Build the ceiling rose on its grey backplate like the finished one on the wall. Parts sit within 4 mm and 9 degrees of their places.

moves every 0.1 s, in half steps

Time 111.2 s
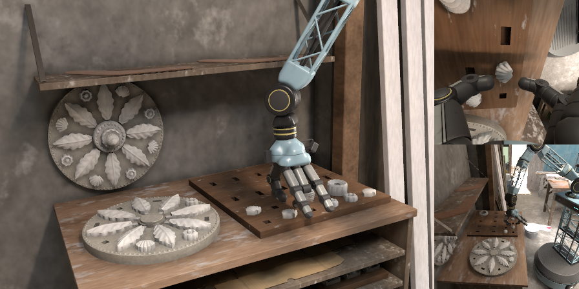C515 R544621533505599490546489412040t500467658i530624657m500530661r470622659e603456518

hold
hold
hold
R498510499500502500500
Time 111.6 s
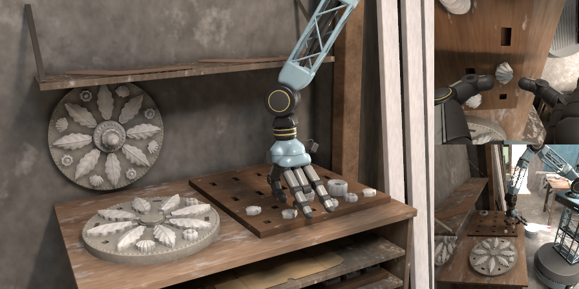C515 R544621533505599491546489412040t500467658i530624657m500530661r470622659e602456518

R498520499e481510501
R496526498e478514502
R498522499e484514505
R500518500e492512507
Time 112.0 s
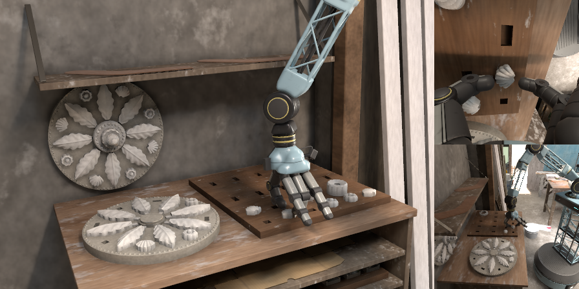C515 R544626533505599490545489411040t500467658i530624657m500530661r470622659e599459519

R502514501t500502500m500498499r500503497e494508503
R501510498t500506500m500494499e496506503
R501504498t500509500e497502501
Rt500504500m500495500r500503497e499500502
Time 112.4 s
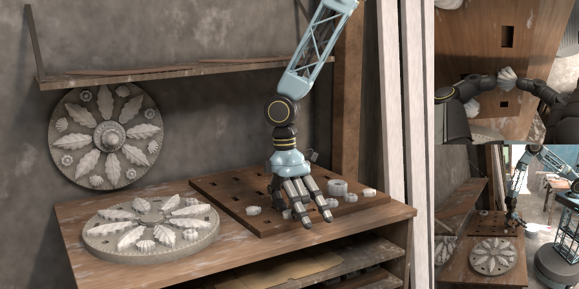C515 R544627533505599491545489411030t500473658i530624657m500526660r470621660e598460520

Rt500499500m500500501
Rt500499499i500499501m500496499r500503498
Rt500500498i500494505m500495498r500500499
R500502500t500502498i500493506m500495498r500498502
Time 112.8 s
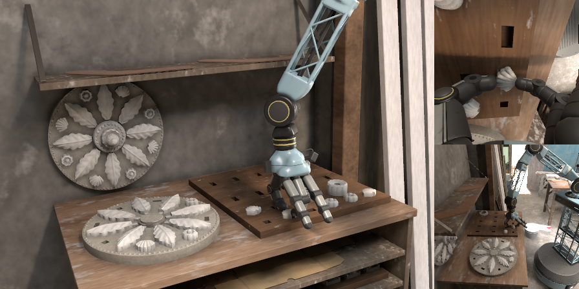C515 R544627533505599490545489411030t500471657i530621660m500524659r470621660e598460520

Rt500503499i500492506r500494505
R500496500i500493506r500492506
R500492500i500494505r500497503
R500482500t500503499i500495504m500495498r500501499
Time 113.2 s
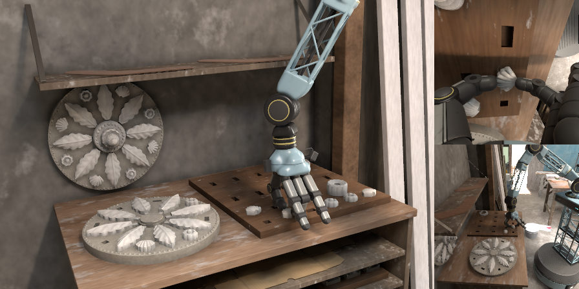C515 R544626533505599491545489411029t500472657i530614666m500524660r470612667e599460520

R500474500t500504499i500499500m500494498r500503497
R500468500i500500499m500493498r500501499
R500468500t500505498i500497501m500492497r500501500
R500480500t500505498i500492505m500491496r500501499
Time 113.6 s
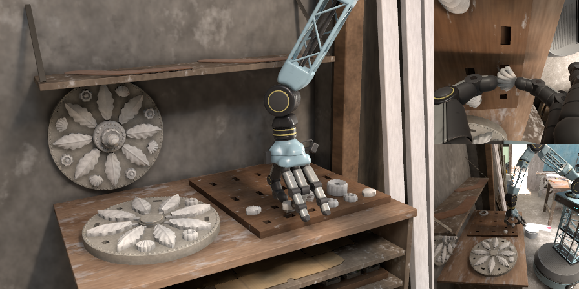C515 R544620533505599491545490411029t500472657i530611667m500524660r470611668e601456517

Rt500506498i500492505m500490496r500500499
Ri500492505m500489495r500496502
Ri500492505r500492505
R500498500500502500500i500492504r500492505
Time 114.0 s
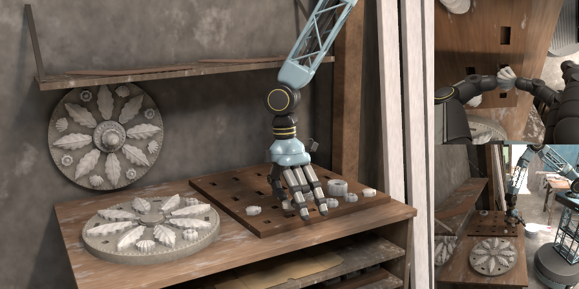C515 R544620533505599491545489411028t500472658i530601674m500524660r470606671e602455517

R496492500501506498500r500492505
R488486501503512499500
R471484498503526499500i500498501r500496502
R455486499504544500500
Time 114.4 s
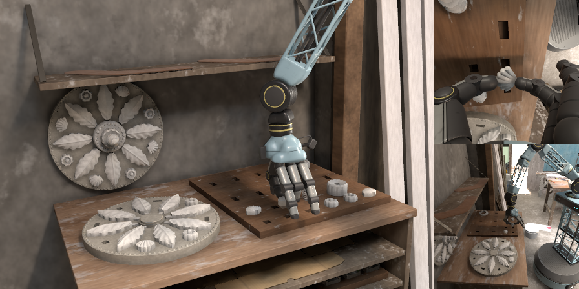C515 R540617533504600491532491406028t500472658i530596676m500524660r470599675e599454515

R437490498504564500500
R427492497504578500500
R420492498504584500500r500498500
R417492499504584500500
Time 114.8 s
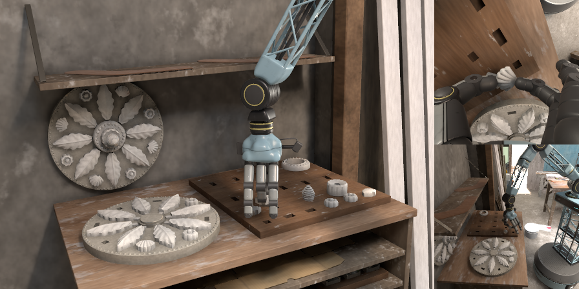C515 R525616532500600493477494403028t500472658i530595676m500524660r470597675e587453509

R417494499504584502500r500498501
R419496500503584504500
R420498498503584504500
R418500497503584504500
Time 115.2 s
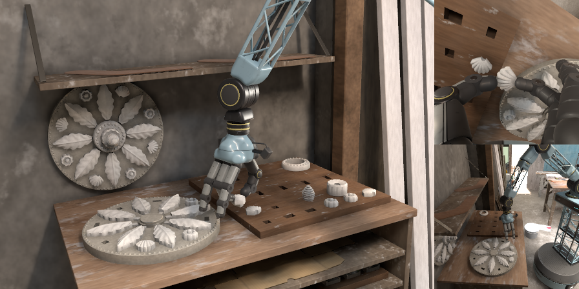C515 R507615532495600496426494433028t500472658i530595676m500524660r470596676e573454501

R416504496500584504500
R421510499499582506500
R434514501499570506500
R448516500498556504500
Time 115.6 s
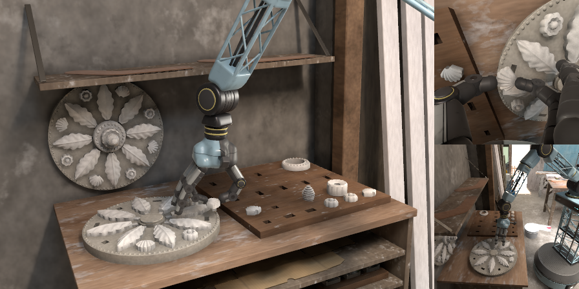C515 R492617532491600499402491482028t500472658i530595676m500524660r470596676e560458493

R467522498498536504500
R482524500501518503500
R496516500502506501500
hold
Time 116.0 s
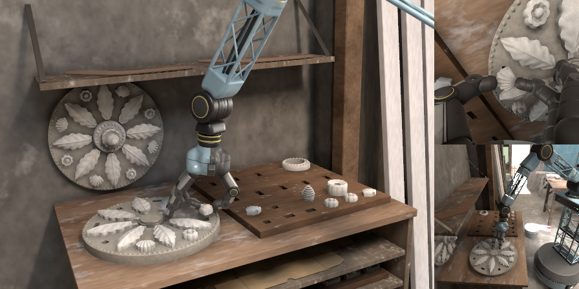C515 R488621531490600500401490495028t500472658i530595676m500524660r470596676e555462491

hold
hold
R502504501499500502500t500505498m500490495r500499500
R502508501496500503500t500504499i500499500m500492496
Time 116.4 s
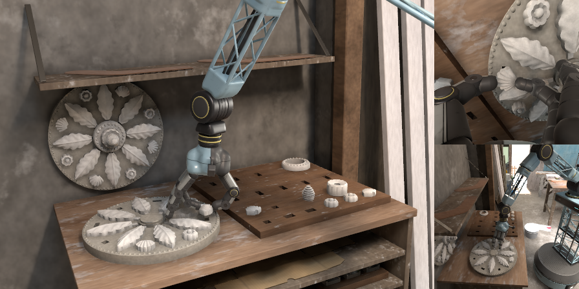C515 R489622531489599500401489495028t500472658i530595676m500524660r470595676e555462491

R502510501t500503499
R502510501i500502499m500494497r500502499
R500512500t500502499i500505498r500504498
R500514500t500502500i500507497m500495498r500507497
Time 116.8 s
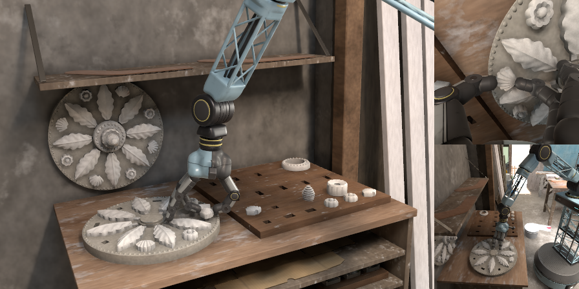C515 R489624531489599499401489495029t500472658i530597675m500524660r470597675e555463493

R502514501i500508496r500508496
R502514501i500508496m500496498r500508496
Ri500507496r500506496
R500504500t500502499i500505497r500505497
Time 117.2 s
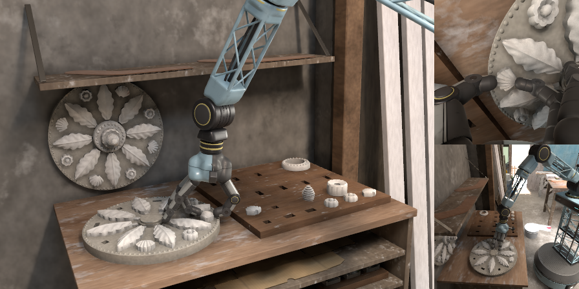C515 R489626532489599499401489495029t500472658i530607670m500524660r470606670e555465494

Ri500504497r500504497
Ri500503498r500504498
Rt500501500m500497499r500502499
R502498501i500499500m500499500r500499501
R501496503t500499500i500498501m500501500r500497502
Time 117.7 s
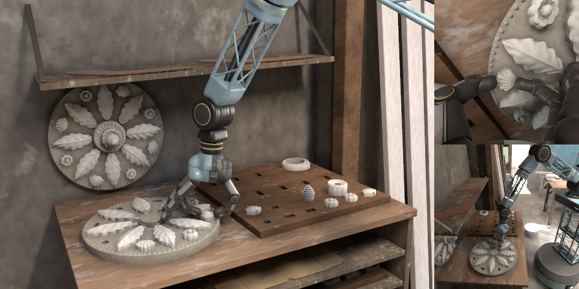C515 R489626532489599499401489495029t500472658i530609669m500524660r470610668e555465494

R501498503499500502500
R502496501t500498500m500501500
R506484501499502502500t500498500i500501500m500502500r500500499
R514468503499506502500t500499500i500504498r500503497
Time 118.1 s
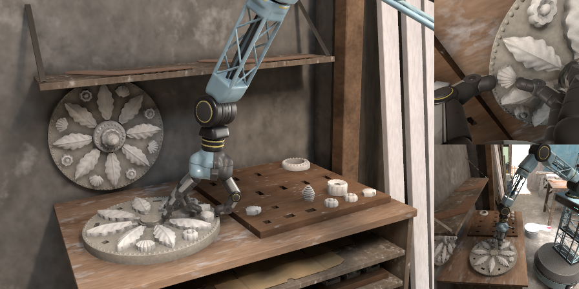C515 R490624532488599498401488496032t500470658i530609669m500526660r470608669e556464495

R542464511497512501500t500497500i500508494m500505500r500509494
R573468521496520503500i500511492m500504500r500511493
R605478529494528506500i500510492r500510493
R623484533494534508500i500508494r500507494
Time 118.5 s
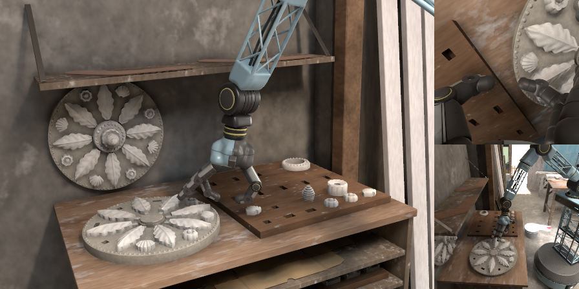C515 R506618537484599498402485512039t500468658i530620661m500530660r470620661e567455497

R631490535492536507500i500505496r500505495
R628492536490536506500e597474540
R624492534489534508500r500503498e586476530
R626492535489534508500e583480526
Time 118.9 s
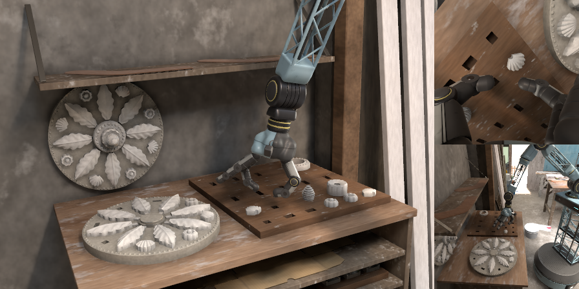C515 R532616544478598497409481537039t500467658i530625657m500530660r470625657e586449505

R624492534490534506500e593484529
R624496534488534505500e601490531
R624496534488534505500
R626494535488534505500
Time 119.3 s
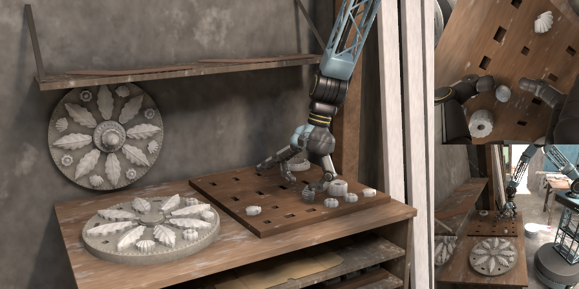C515 R558615552473596495422481560039t500467658i530625657m500530660r470625657e606446511

R628496536487534507500
R631502538487534507500
R634508537486536506500
R634510537486536506500
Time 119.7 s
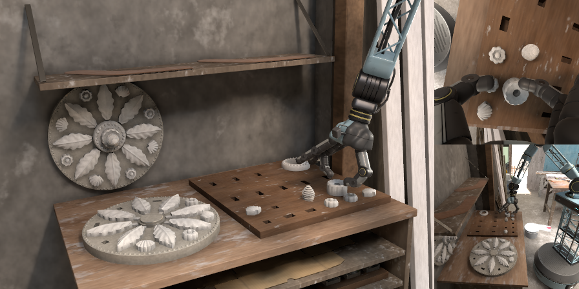C515 R585615559467594494441485579039t500467658i530625657m500530660r470625657e628447515

R624512534486534506500
R607516529488528505500
R577520521491520504500
R545522513495512502500
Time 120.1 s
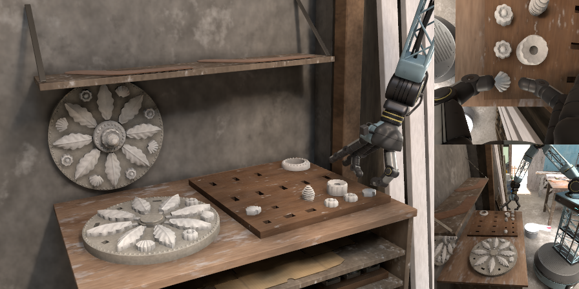C515 R604619565463592493457489589039t500467658i530625657m500530660r470625657e644451519

R520520504
R504512502
hold
hold
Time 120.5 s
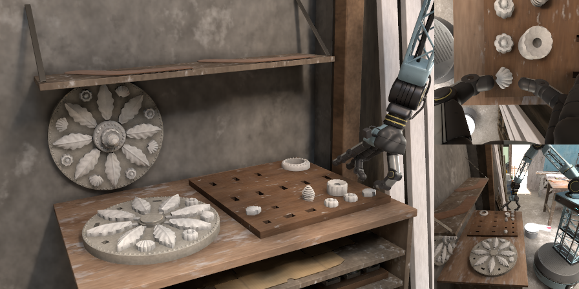C515 R606621566463593493458490590039t500467658i530625657m500530660r470625657e646454520

R500510500501502498500
R500520500
R498524499
R497522501
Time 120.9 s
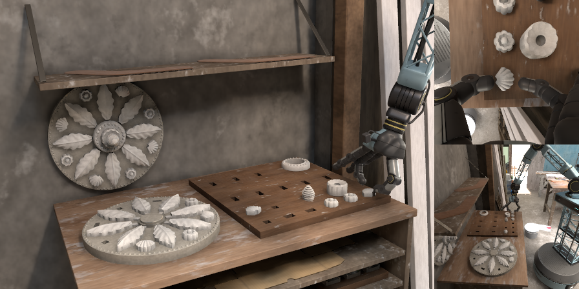C515 R606624566463593493458490590039t500467658i530625657m500530660r470625657e646456522

R498518499
R500512500t500503500m500498500
R500508500t500506500m500494500
R502504501t500509500m500491500
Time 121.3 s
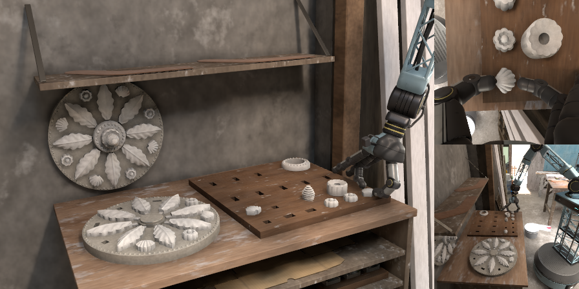C515 R605627566463593493458490590033t500471658i530625657m500527660r470625657e646458523

R501502498t500504500m500495500
Rt500498499m500499499
Rt500500498i500499501m500495497r500498502
Ri500496503r500495504
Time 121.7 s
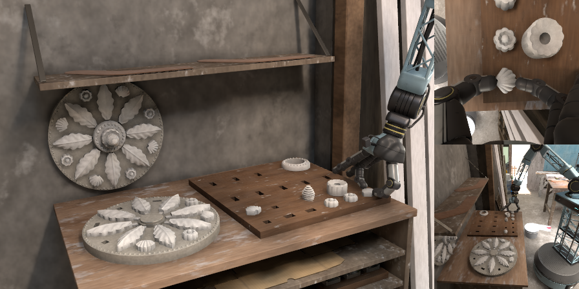C515 R606627566463593493458490590030t500471658i530624658m500524659r470624658e646458524

Rt500503499i500495505m500495498r500494505
R500500500i500495504m500496499r500495504
R500496500i500493505r500493505
R500492500i500494505
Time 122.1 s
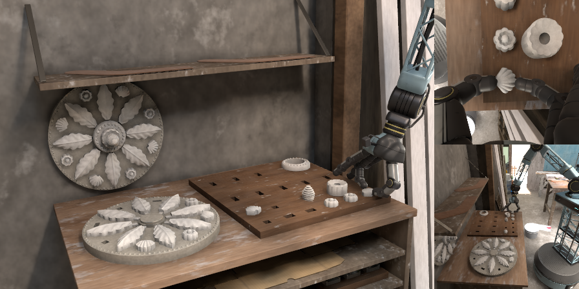C515 R606627566463593493458490590029t500472658i530616664m500524660r470616664e646458523

R500482500t500503499i500494505m500495499r500494505
R500474500t500504498i500494504m500494498r500494504
R500468500t500505498i500498502m500493498r500494504e483474484
R500468500t500506498i500498501m500492497r500497502e483476484
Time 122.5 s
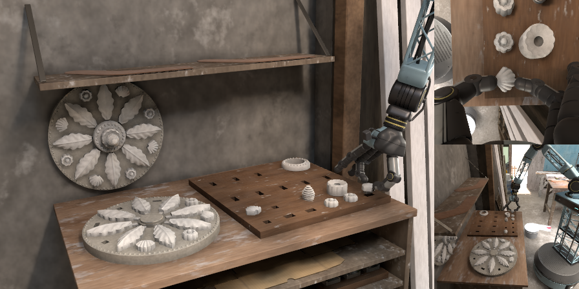C515 R606621566463593493458490590028t500472658i530612668m500523660r470609669e645454521

R498480499i500496502r500495503e490486490
Rt500507498m500490496r500494504e497496496
R500500500t500507497i500493504m500489495r500494504
Ri500492505r500494503
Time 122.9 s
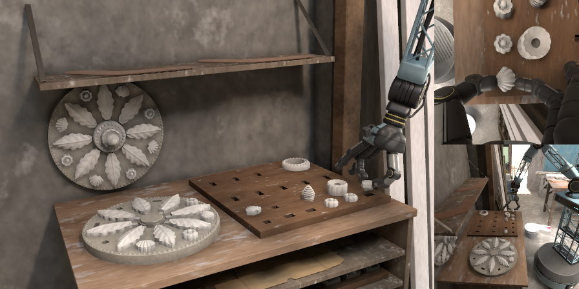C515 R606620566463593493458490590028t500472658i530605671m500524660r470604673e644452520

Ri500492505r500497502
hold
R496490500i500497501r500497501
R488472501i500499500r500499500
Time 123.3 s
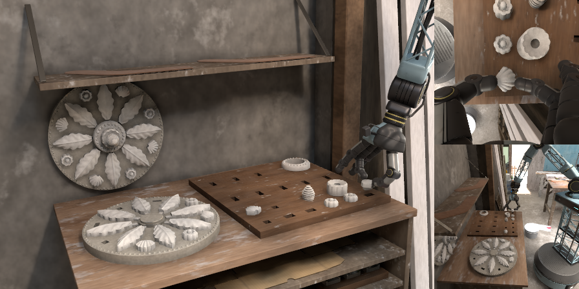C515 R605619566463593493458490590028t500472658i530598675m500524660r470599675e643452519

R468460501500502500500
R436458500499504497500i500497501r500497501
R402466500499506497500
R377476501499508497500
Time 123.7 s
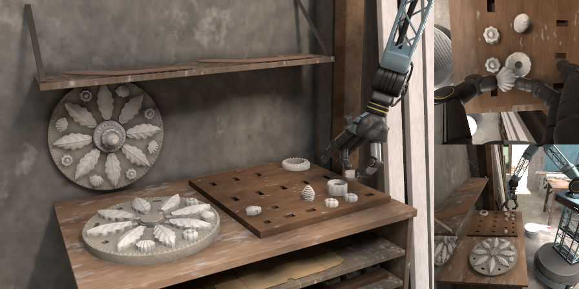C515 R593612566464593494461491591028t500472658i530596676m500524660r470597675e634447515

R363482502499510497500r500497501
R359486502498512499500
R354490502500512500500
R357498501500510500500
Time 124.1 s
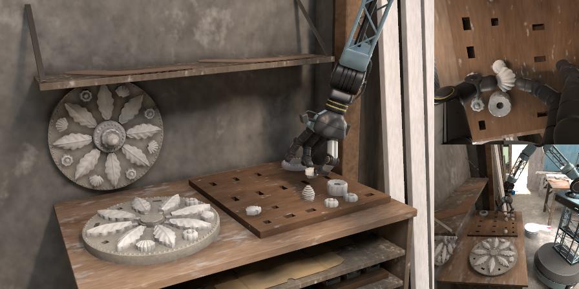C515 R561609566465594496469492595028t500472658i530595676m500524660r470594676e615446513

R355502500501510498500
R355504500501510498500
R357502501501510498500
R359504502500512500500
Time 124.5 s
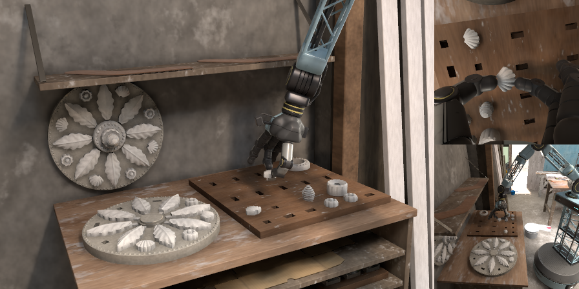C515 R531609566466594498476493597028t500472658i530595676m500524660r470594676e594450510

R356504503500512500500
R357506501501510498500
R357506501503510499500
R359508502502512501500
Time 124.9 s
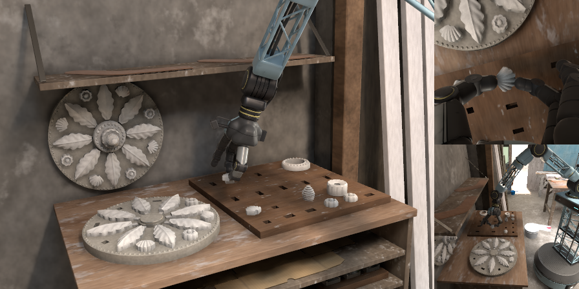C515 R502611566467594500483494598028t500472658i530595676m500524660r470594676e573458504

R359508505502512501500
R359508505500512500500
R359508502501510498500e403568460
R359510502503510499500e409574458
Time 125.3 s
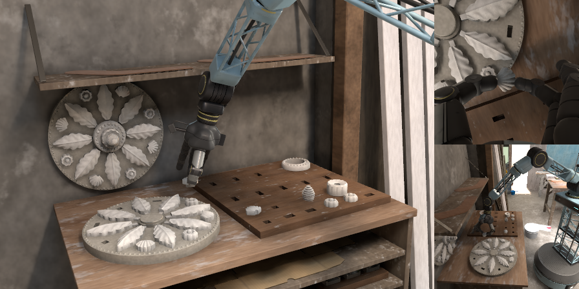C515 R473613567469595502491495599028t500472658i530595676m500524660r470594676e553471497

R370518501502510501500e422580468
R393536502502510501500
R424542503
R454538501
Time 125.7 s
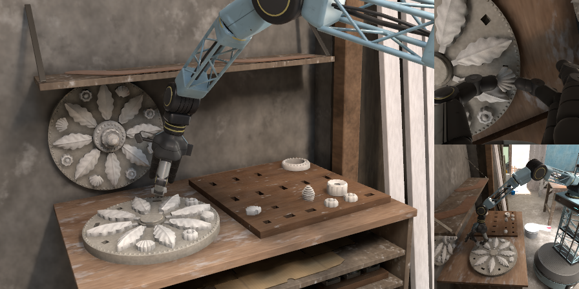C515 R452619566469595504496495600028t500472658i530595676m500524660r470594676e539488492

R482522504501502503500
R496510503501502503500
hold
R504500502
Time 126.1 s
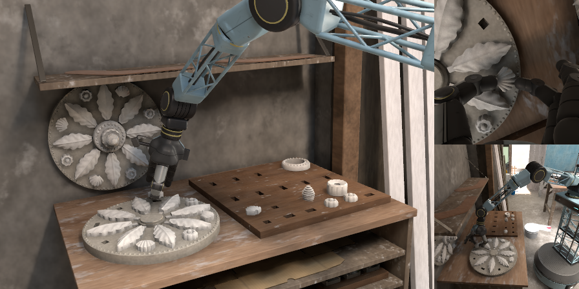C515 R450622566468595504497494600028t500472658i530595676m500524660r470594676e537492492

hold
hold
hold
R502500501
hold
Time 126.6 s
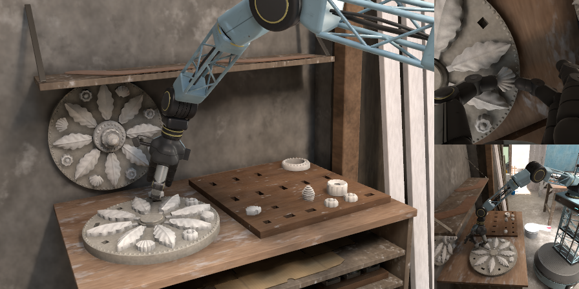C515 R451622567468595505497494600028t500472658i530595676m500524660r470594676e538492493

hold
hold
R501500498t500506497m500490496
R500502496t500505498m500492497
R499506497t500504498m500493497
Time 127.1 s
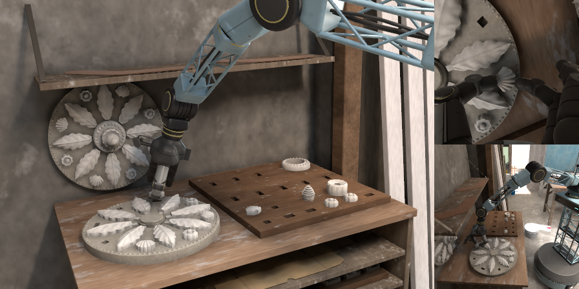C515 R451622567468595505497494600028t500472658i530595676m500523660r470594676e538492493

R500510500i500501499m500494498r500502499
R502512501t500503498i500504498m500495498r500505498
R501514498i500507497r500507497
R500514500t500503499i500508496m500496498r500508496
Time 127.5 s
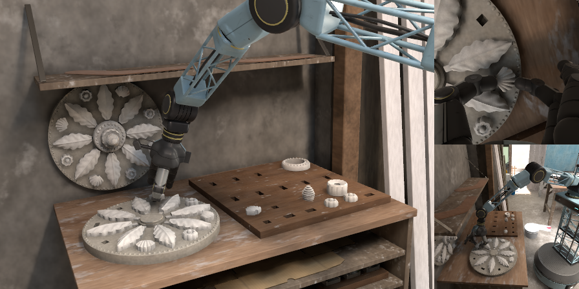C515 R451624567468595505497494600028t500472658i530599674m500524661r470599675e537493493

R500514500i500508496r500508496
Rt500502499i500507496r500507496
Ri500506497r500506496
Ri500504497r500505497
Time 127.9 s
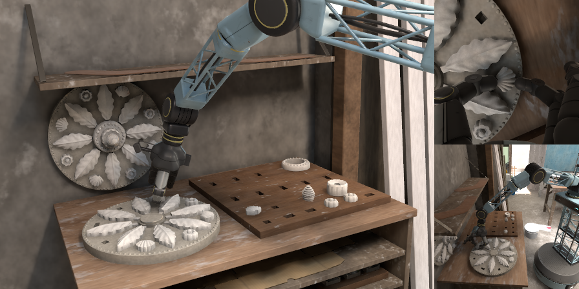C515 R451626567468595505497494600028t500472658i530607670m500524660r470607670e537494494

Ri500503498
Rm500497499
R500500500t500501500i500500501m500499500r500498501
R500498500t500499500i500499501m500501500
hold
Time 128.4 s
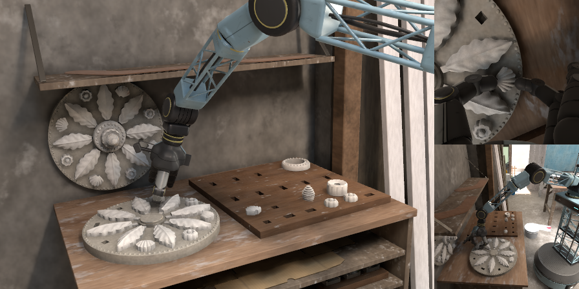C515 R451626567468595505497494600028t500472658i530610669m500524661r470609669e537494494

R501496498t500498500m500502500
R506482497501500498500t500496500i500506495m500505500r500507496
R514466494502498496500t500499500i500511492m500502500r500511492
R537456486505494491500t500497500i500512491m500504500r500512491
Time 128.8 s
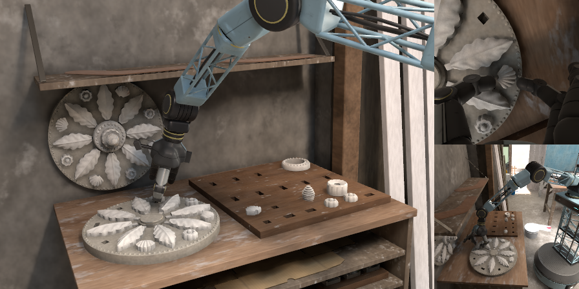C515 R452622566469595505497494600034t500470658i530614666m500527661r470614666e538491492

R565458476508490486500i500510493r500509493
R591470465509484478500i500506495r500506495
R608484458511482474500r500503497
R617496454511480470500i500501499r500501499
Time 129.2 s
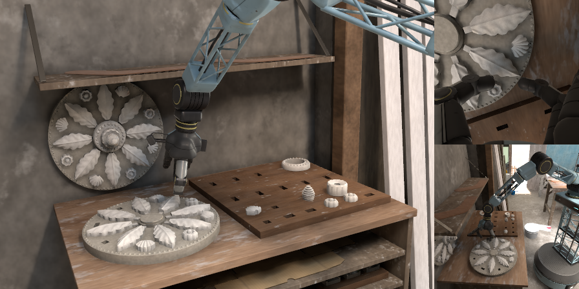C515 R470616560481598509486488598038t500468658i530623659m500530661r470622660e540475484

R623500452510480469500i500502498
R623502452509480466500i500503497r500503497
R622506454509480466500r500504496
R620508453508478468500e482476436
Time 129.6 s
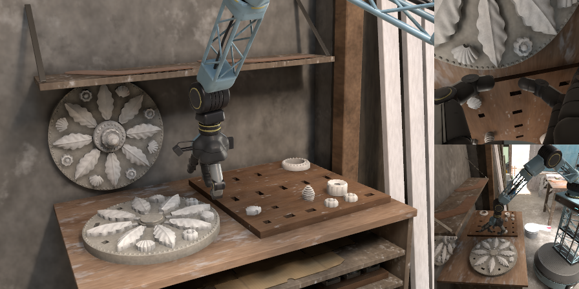C515 R495617550499599515469485594039t500468658i530622659m500530661r470621661e539465472

R617510454505480469500r500503497
R602510461504484471500
R582514469504488475500
R551516482502492483500r500503497
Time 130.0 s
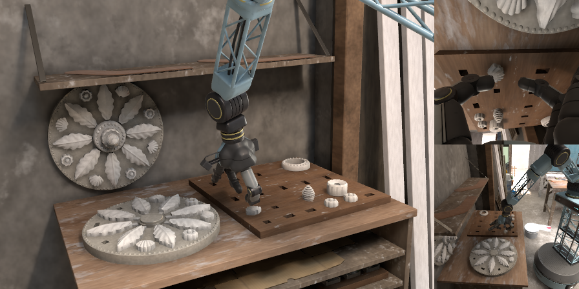C515 R516619542515597520455489589039t500468658i530622659m500530661r470620662e537462462

R528518490500496491500
R511512497500498496500r500503497
R503506499r500503497
Rr500503497
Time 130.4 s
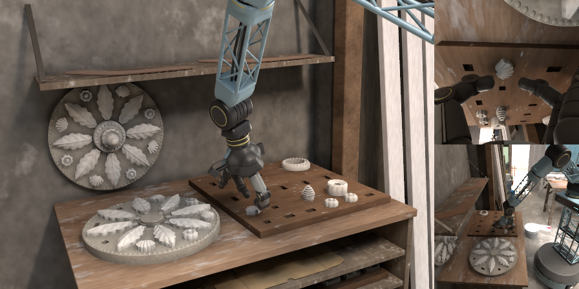C515 R520621541518596521453490588039t500468658i530622659m500530661r470618663e535464461

Rr500503497
R500502500
R500510500r500505496
R500520500500498500500r500506495
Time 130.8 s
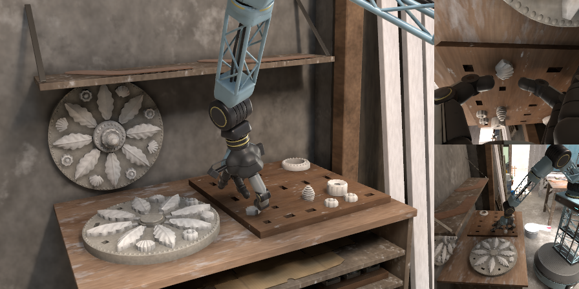C515 R520622541518596521453490588039t500468658i530622659m500530661r470616665e534464461

R500524500
R500522500r500505496
R500518500r500505496
R502514501t500502500i500503498m500498499r500505495
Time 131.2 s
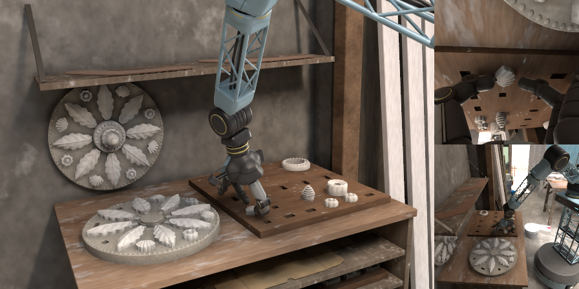C515 R520627541518596521452490587039t500468658i530622659m500530661r470622660e533468463

R502508501t500506500m500494499r500503497
R500504500t500509500
Rt500504500m500495500
R500500500t500498500m500499500
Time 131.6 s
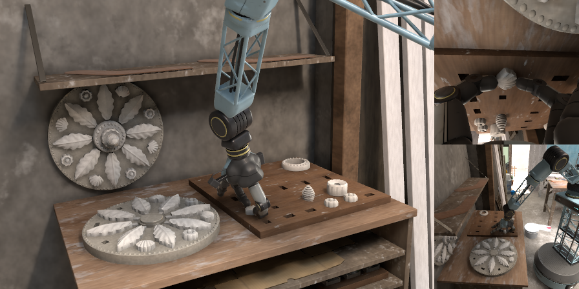C515 R520628541518596521452490587030t500473658i530624657m500526660r470621660e533468463

Rt500499499i500498502m500495498r500502498
Rt500500498i500494505r500499500
Rt500503499i500493506m500495498r500498501
Ri500492506r500499501
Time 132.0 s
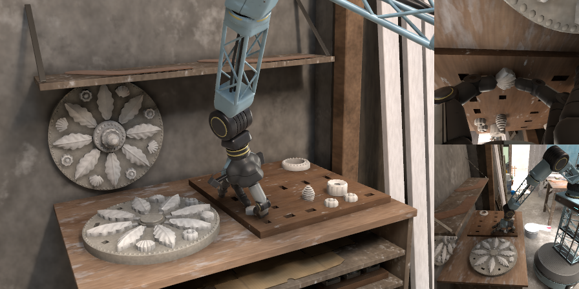C515 R520628541518596521452490587029t500471658i530619662m500524659r470615665e533468463

R500496500i500492506r500501499
R500492500t500503499m500496499
R502482501i500495503m500495499r500501499
R502474501t500504498i500496503m500494498r500497502
